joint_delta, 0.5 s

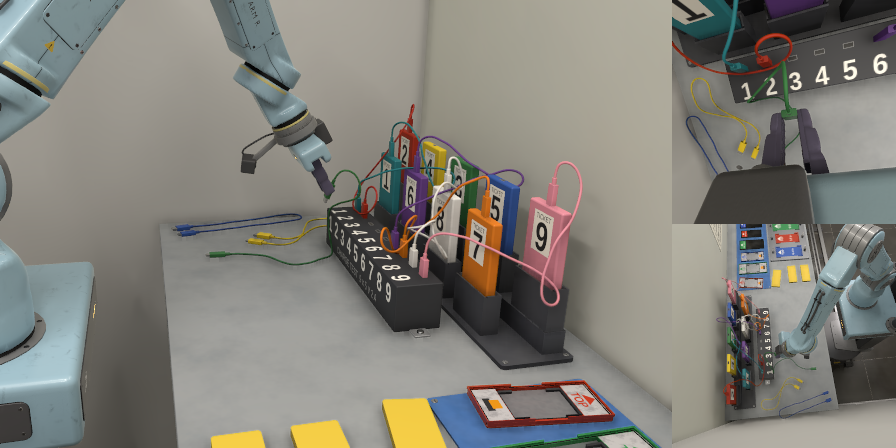R joints -25 36 17 110 -78 33 90, 535 295 933, 48 0 -88, -1 -100 -1, 14. Torso joints 521. Base. Camera 254 -732 1212, 27 91 -31, 96 -27 3

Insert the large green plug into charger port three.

R408543352508047523937486
